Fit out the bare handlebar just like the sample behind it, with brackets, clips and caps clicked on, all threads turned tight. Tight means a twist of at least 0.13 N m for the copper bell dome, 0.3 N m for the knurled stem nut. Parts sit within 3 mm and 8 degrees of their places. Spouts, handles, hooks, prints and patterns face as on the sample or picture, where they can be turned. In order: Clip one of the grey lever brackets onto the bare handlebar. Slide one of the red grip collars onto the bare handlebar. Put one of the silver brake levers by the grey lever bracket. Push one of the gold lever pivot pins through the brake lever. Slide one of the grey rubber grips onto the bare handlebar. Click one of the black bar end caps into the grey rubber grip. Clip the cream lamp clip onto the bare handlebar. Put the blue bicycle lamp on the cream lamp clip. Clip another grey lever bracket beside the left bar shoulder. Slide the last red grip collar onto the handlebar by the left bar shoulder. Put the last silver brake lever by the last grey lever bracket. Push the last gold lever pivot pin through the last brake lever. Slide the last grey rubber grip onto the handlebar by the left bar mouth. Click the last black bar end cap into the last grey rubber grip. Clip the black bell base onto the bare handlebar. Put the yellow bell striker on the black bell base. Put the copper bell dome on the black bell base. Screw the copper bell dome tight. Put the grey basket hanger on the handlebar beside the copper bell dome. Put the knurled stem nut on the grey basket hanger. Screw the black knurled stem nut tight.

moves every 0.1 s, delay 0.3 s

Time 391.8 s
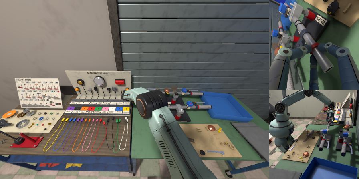C539 R535654381585553502447585498018t500486644i516508645m483508645e515571316

Rt500505498i485491493m515492493
R512502500t500501500i490494496m510495496
Rt500497501i494496498m506497498
hold
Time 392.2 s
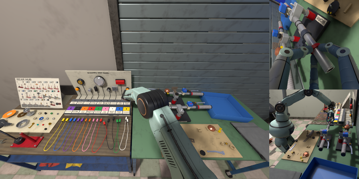C539 R537654381584554502446584498017t500488643i517510645m484509645e516570316

R509502500
R511502500
R514503500
R516503500
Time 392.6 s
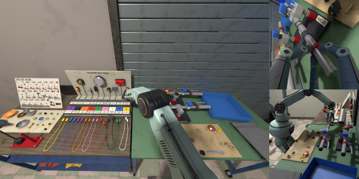C539 R538654381584554502446584498019t500486644i517509646m483509646e517570316

R517502500
R517502500
R517502500
R518502500
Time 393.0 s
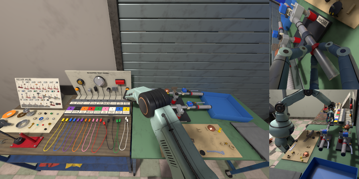C539 R540654381584554502446584498022t500485644i519509646m482511646e518569316

R518502500
R518502500
R517502500
R516502500
